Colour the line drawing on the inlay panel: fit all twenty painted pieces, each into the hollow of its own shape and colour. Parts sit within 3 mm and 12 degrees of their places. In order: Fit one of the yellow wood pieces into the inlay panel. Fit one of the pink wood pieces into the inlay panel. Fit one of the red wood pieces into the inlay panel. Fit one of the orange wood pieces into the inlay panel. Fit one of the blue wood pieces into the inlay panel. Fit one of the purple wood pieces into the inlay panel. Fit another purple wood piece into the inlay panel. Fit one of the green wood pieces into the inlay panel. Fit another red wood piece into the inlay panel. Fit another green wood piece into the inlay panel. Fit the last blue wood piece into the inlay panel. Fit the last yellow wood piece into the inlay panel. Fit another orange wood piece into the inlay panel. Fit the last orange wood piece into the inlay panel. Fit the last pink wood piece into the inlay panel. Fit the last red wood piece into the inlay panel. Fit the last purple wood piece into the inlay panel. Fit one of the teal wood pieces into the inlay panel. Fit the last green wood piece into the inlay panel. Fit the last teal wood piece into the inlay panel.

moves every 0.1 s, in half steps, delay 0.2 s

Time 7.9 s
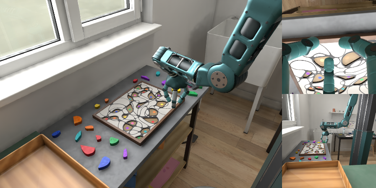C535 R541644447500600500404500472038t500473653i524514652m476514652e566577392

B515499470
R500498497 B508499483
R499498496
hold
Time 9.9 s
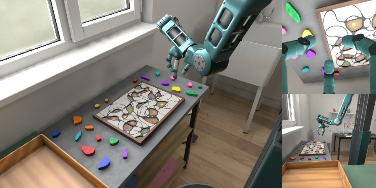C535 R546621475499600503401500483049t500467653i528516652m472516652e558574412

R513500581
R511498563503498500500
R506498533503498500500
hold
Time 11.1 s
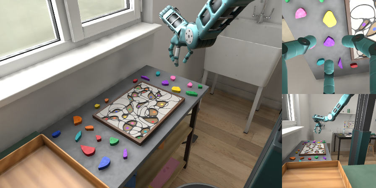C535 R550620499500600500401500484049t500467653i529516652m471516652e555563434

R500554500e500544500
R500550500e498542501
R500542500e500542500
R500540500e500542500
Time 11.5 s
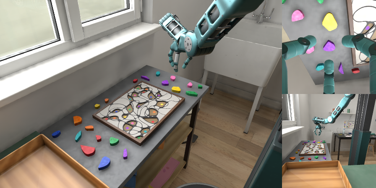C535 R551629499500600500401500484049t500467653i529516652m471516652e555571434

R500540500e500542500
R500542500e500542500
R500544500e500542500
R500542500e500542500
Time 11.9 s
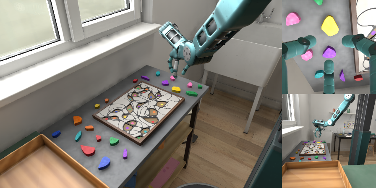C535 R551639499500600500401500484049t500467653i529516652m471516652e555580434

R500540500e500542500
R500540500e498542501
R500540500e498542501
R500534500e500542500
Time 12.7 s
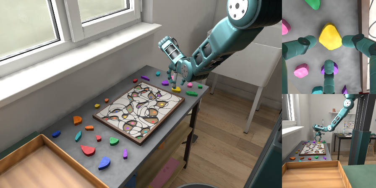C535 R551655499500600500401500484049t500467653i529516652m471516652e555597434

hold
hold
R499514496
R499524493
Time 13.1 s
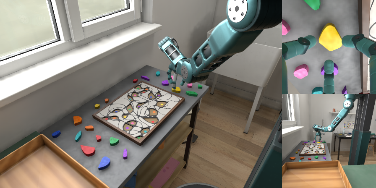C535 R551655499500600500401500484049t500467653i529516652m471516652e555598434

R501528494
R502522499t500502500i498499500m502499500
R500516500t500504499i496497499m504497499
R500510500t500502500i498499500m502499500
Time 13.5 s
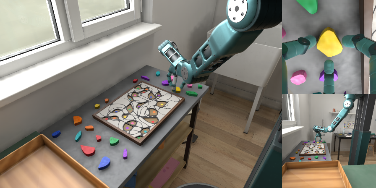C535 R551660498500600500401500484049t500467653i528516652m471516652e555598433

Rt500503499i496498499m504498499
Rt500499500i501500500m499500500
Rt500502500i498499500m501499500
Rt500504501i497498501m503498501
hold
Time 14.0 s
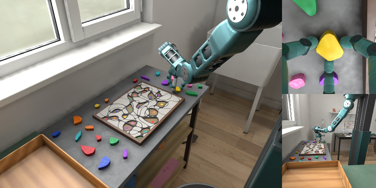C535 R551661498500600500401500484043t500470652i526515652m475515652e555598433

Rt500501500i499500500m501500500
Rt500503498i495497498m504498498
hold
Rt500505498i494497498m506497498
Rt500505499
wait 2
R500476500
R496454495500496500500
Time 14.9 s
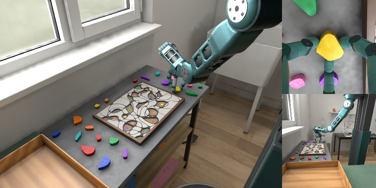C535 R551661498500600500401500484039t500472653i524514653m476514652e555598433

R483448475500476500500
R468458454499452498500
R456472435500432500500
R449486426500422500500
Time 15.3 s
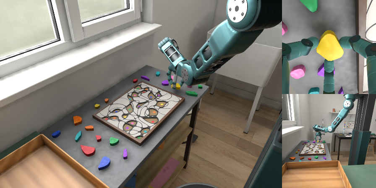C535 R549654496499600500403499477039t500472653i524514653m476514652e555600430

R449496423500418500500
R450500424500418500500
R451504429498420501500
R454508432498424501500
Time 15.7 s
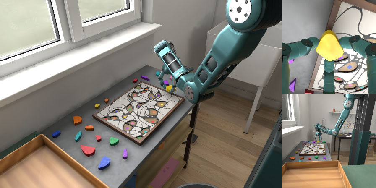C535 R539650481500600500428500431039t500472653i524514653m476514652e557609413

R460514440498432501500
R466522450500444500500
R477524467501462502500
R487522480500476503500
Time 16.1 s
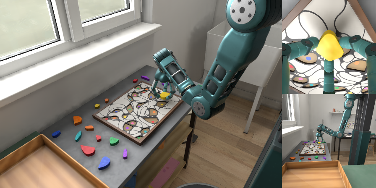C535 R530651467501600500476500403039t500472653i524514653m476514652e562613399

R494514489
hold
hold
hold
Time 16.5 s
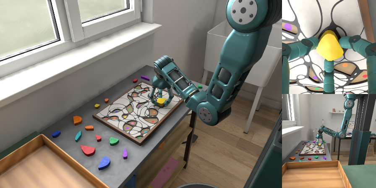C535 R526655462500600500496500400039t500472653i524514653m476514652e565614394

R500500500500502500500
R500502500500504500500
R498504501
R498506501
R500504500
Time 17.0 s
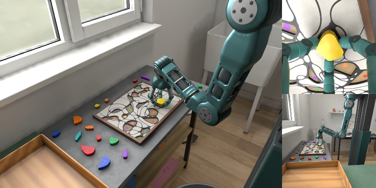C535 R526656462500600500494500400039t500472653i524514653m476514652e565614394

R500504500
hold
hold
R500502500t500502499i497498499m503499499
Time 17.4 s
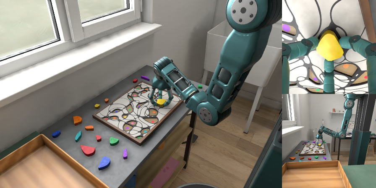C535 R526657462500600500494500400039t500472653i524514653m476514652e565614394

Rt500501500i500500501m501500500
Rt500499500i501501500m499501500
Rt500498500i502501500m498501500
Rt500497500i503501500m498501500
Rt500497500i503502500m498501500
Rt500497500m498501500
Ri503502500m498501500
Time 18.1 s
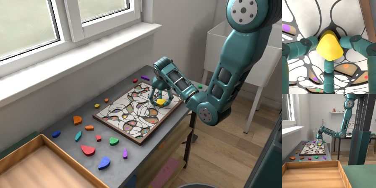C535 R526657462500600500494500400042t500471653i525515652m474515652e565614394

Rt500498500m498501500
Rm498501500
Rm498501500
hold
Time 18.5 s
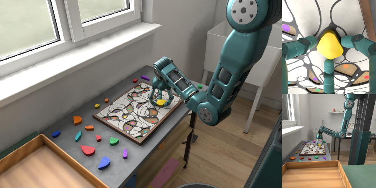C535 R526657462500600500494500400048t500468652i528516652m473516652e565614394

Ri501501501
R501488502500502500500t500502500i498499500m502499500
R507464505500506500500t500505498i494496498m507496498
R524456524500522500500t500506498i492496497m508496498
R554470552500548500500t500499500i501501500m499501500
R573488573499566498500t500501502i499499502m501500502
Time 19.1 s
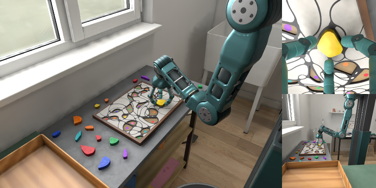C535 R527654462500600500492500400044t500470652i526515652m474515652e564614394

R582496581499572498500t500501502m501499502
R583498582499570498500t500504501
R585500581502568499500t500503499i496498499m504498499
R583500579502568499500t500502500i499499500m501500500
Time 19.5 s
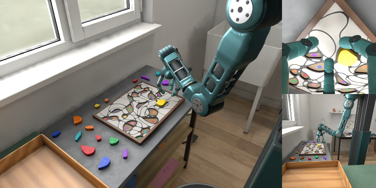C535 R540650475499600499452499412039t500472653i524514653m476514653e561612405

R583500579500566497500
R580502579500562497500
R575510576500556497500
R564518562502546499500
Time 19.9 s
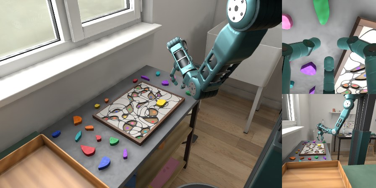C535 R558650493499600499416499446033t500475653i521512652m479512653e561606422

R545526544502532499500
R526524523502518499500
R509512508502508499500
hold
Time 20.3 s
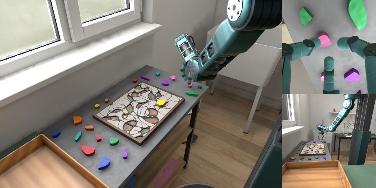C535 R571653506500600499403499477033t500475653i522512653m478512653e564597437

R499500498
hold
R500506500
R500518500
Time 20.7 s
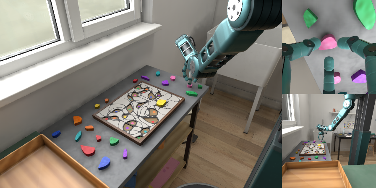C535 R572655507500600500402500481033t500475653i522512653m478512653e564596438

R499524498500498500500
R498524501
R500518500t500503499i497498499m503498499
R500510500t500505498i495497498m505497498
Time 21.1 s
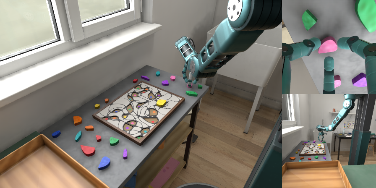C535 R573658507500600500402500480033t500475653i522512653m478512653e564596438

R500506500t500502499i498499499m502499499
Rt500500501i500500501m500500501
Rt500498501
hold
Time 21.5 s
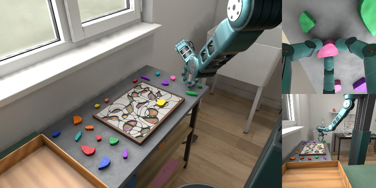C535 R572661507500600500402500480026t500479651i518511651m482511651e564596439

Rt500505500i496498500m504498500
Rt500505500i495497500m505497500
Rt500505500i495497500m505497500
Rt500502499i497498498m503498498
Rt500504498i495497497m505497497
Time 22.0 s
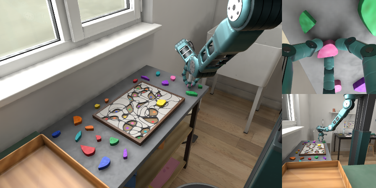C535 R572661507500600500402500480025t500480653i518510653m482510653e564596439

hold
hold
hold
R499474498
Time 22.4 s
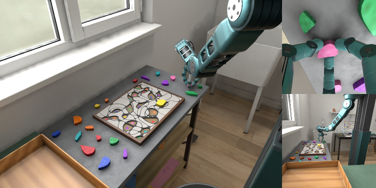C535 R572661507500600500402500480024t500480653i517510653m483510653e564596439

R494450492500498500500
R469446471500486500500
R445460447498474501500
R429476429498466501500
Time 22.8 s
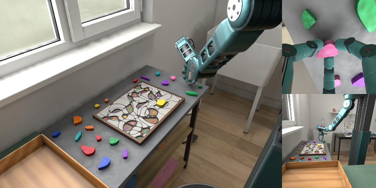C535 R572656507500600500402500479024t500480653i517510653m483510653e564597437

R422488421500462500500
R421496420499460498500
R421498422497460500500
R421500422498458501500
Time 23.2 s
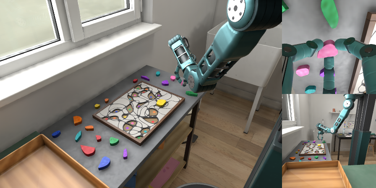C535 R558650493500600500409500458024t500480653i517510653m483510653e560605423

R421502422498454501500
R422502421498452501500
R421500422498452501500
R421500422500452503500
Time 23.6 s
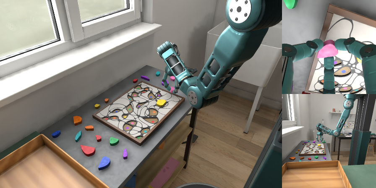C535 R542649477501600500427500432024t500480653i517510653m483510653e559610409

R422500424500450503500
R424500423498448501500
R421500422498448501500
R421500422498448501500
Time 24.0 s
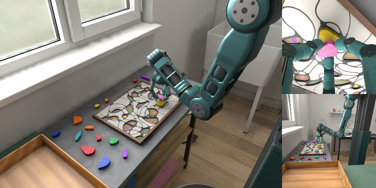C535 R525649460500600500455500411024t500480653i517510653m483510653e560613398

R422502424498446501500
R423504426498448501500
R424506427498450501500
R436514438498458501500
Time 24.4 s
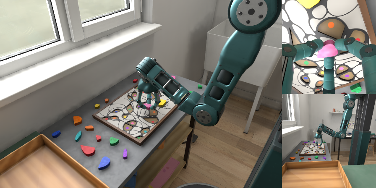C535 R509649443501600500493500400024t500480653i517510653m483510653e560613393

R450522453498468501500
R468526469498478501500
R481522482500488503500
R492512493
